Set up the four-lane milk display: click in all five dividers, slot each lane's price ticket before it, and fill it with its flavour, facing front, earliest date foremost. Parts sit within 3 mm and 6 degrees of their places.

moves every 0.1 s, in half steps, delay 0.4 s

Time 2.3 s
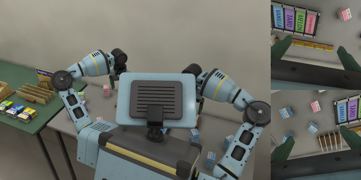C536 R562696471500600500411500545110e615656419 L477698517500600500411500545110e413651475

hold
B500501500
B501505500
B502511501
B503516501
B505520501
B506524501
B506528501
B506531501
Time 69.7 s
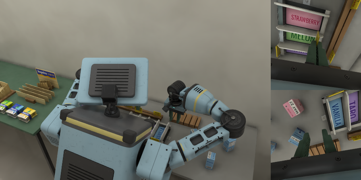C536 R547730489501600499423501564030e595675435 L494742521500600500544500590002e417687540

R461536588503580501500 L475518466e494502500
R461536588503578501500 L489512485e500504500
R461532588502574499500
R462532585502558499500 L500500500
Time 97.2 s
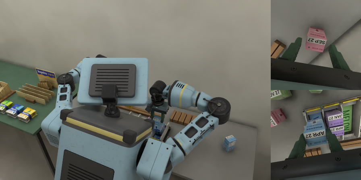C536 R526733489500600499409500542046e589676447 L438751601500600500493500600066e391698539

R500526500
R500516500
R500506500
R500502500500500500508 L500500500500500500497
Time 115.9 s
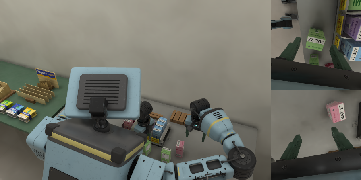C536 R573737461500600500409500542072e596688388 L506747467501600500564500577071e442691509

L500512500
hold
hold
L500500500500500500484
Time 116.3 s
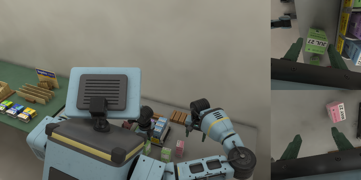C536 R573737461500600500409500542072e596688388 L507754467500600500564500577060e442695509

hold
hold
hold
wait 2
L500500500500500500496
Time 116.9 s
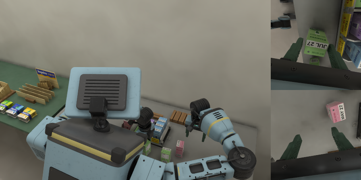C536 R573737460500600500409500542072e596688388 L507755467500600500564500577060e442695509

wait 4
L502500499
hold
hold
hold
R484504497 L500480500500498500500
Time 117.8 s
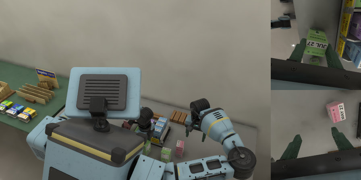C536 R573737460500600500409500542072e596688388 L507755467500600500564500577046e442695509

R465508490 L500456500500494500500
R442514483500498500500 L499434504500476500500e497460497
R421518477500496500500 L499420511500456500500
R404522474500494500500 L496414520500434500500
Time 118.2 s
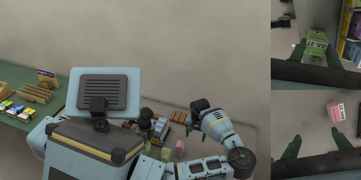C536 R572738460500600500409500542072e596688388 L507753467500600500564500577046e443695509

R397524472500494500500 L495414531500416500500e477444499
R404522474499494503500 L492426549500410500500e467446502
R415520476499494503500 L491438564500408500500e463454503
R436516482 L487460578500408500500e461470508
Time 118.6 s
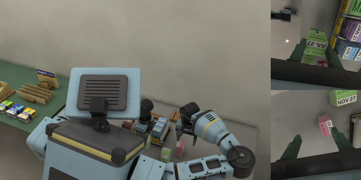C536 R555741456501600500408501540072e596689392 L507737469500600500536500593046e441685508

R459508490 L487478586500408500500e461482510
R482504495 L486490590500408500500
R495502497 L486498588500412500500
L487502586500426500500
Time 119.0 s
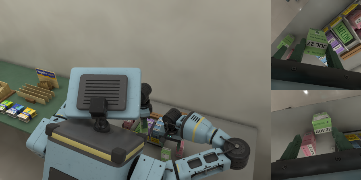C536 R537746451500600499407501536072e594688401 L505724482500600500468500595046e433675509

L487506579500446500500
L490508562502470499500
L493510544502488499500e487502504
L496506522500496500500
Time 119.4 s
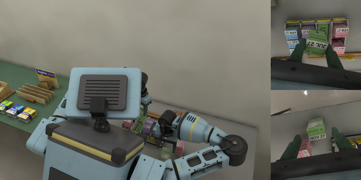C536 R534746450500600499407500536072e594687402 L503723499500600499420500561046e427674511

R500500500
hold
hold
hold
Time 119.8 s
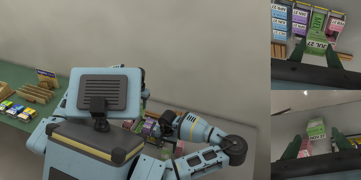C536 R534746450500600499407500536072e594687402 L501725512500600500410501543046e424676513

hold
R502510506 L500514500
R504522511502502499493 L499532498
R504530511e500508506 L500554500
R501532504500500500488e501508504 L500568500
R500528500 L500576500
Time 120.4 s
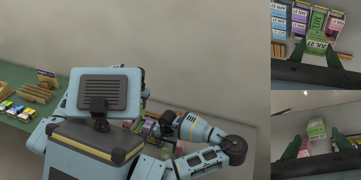C536 R534747451500600499407500536072e594688403 L501726512500600500410500543046e424676513

R500520500 L500574500
R500510500 L500558500
R500504500500500500484 L500540500
L500528500e501508502
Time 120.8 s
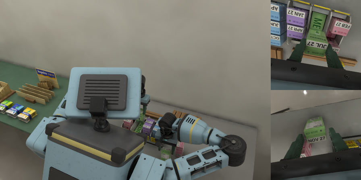C536 R535753452500600500407500537060e594689404 L501738512500600499410500543046e424681514

L500522500
R500500500500500500496 L500510500
L500502500502500499510
L500500500502500499508
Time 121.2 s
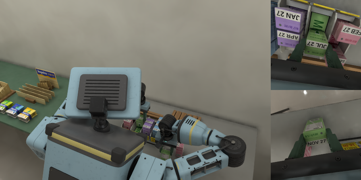C536 R535755452500600500407500537047e594691404 L501750512500600499410501543046e424688516

L500500500500500500500
hold
hold
hold
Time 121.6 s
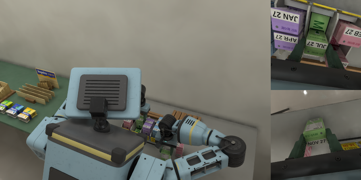C536 R535755452500600500407500537046e594691404 L501752512501600500410500543055e424689516

R500480500500502500500 L500480500
R499458503500506500500 L500460500
R495434510500522500500e494462502 L495448504
R491420518500542500500e488452510 L484448509500500500509
R488422527500566500500e481452521 L458466526500498500500
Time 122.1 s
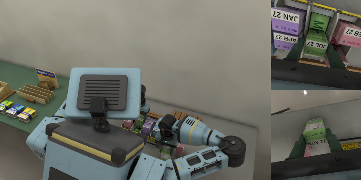C536 R535753452500600500407500537046e594691404 L501750512500600500410500543054e424688516

R482434537500582500500e478456530 L430488543500496500514
R479444546500590500500e472456538 L407502559500492500500
R476452551500592500500e469458541 L397506566500488500500
R474462556500592500500e466460544 L393508567500486500500
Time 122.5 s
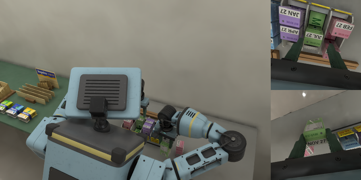C536 R533738456500600500423500564046e591681406 L497740515501600500409500543063e419683516

R473470561502592499500e464464545 L393506567500484500500
R474476563502592499500e461466544 L393506567500482500500
R472482563500592500500e456470547 L393508567499482503500
R472486563500592500500e454472546 L393506567499482503500
